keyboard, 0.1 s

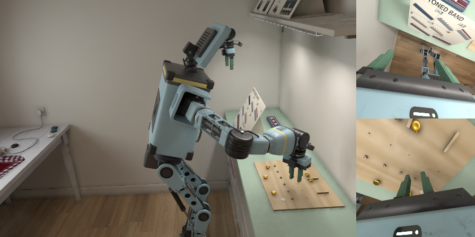R 468 798 1112, 0 100 0, 64 0 -77, 27. L 305 421 1897, 0 100 1, 9 1 -100, 110. Base. Camera 1670, -4 37 93, 100 10 0

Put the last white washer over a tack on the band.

B -1 -1 -2.0
